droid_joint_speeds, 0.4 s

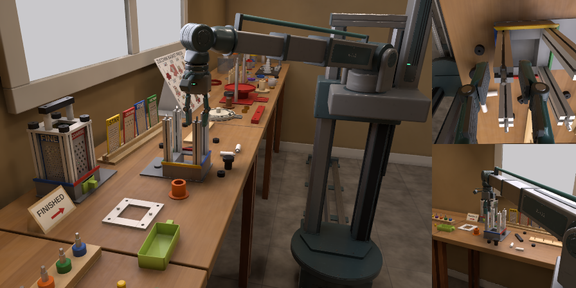R joints 42 97 166 166 0 -97 -43, 637 -525 194, 0 0 -100, 2 -100 0, 34. Torso joints 690. Base. Camera 1564 -239 508, -90 -22 -37, -24 97 2

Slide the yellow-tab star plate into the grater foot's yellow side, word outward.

[0.09, 0.11, 0.023, 0.023, 0.00, -0.10, -0.05, 0.64, 0.000, 0.000, 0.000, 0.000]
